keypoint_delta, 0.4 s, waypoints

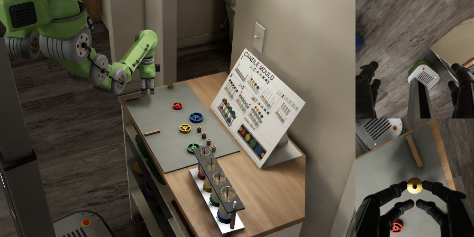R -125 1142 1671, 0 100 1, -2 -1 100, 22, tips 19 -19 146, 18 20 146, -18 9 143, -18 -9 143. L -459 952 1902, 0 100 -1, 95 0 -32, 126, tips 18 74 147, 18 -74 147, -18 -74 147, -18 74 147. Base. Camera 1200, 0 61 79, 100 0 0

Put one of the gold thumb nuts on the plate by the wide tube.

R542451404498499513503500483t500509497i500488496m500500500r500501500 L500499499500501499500501499 B500500500
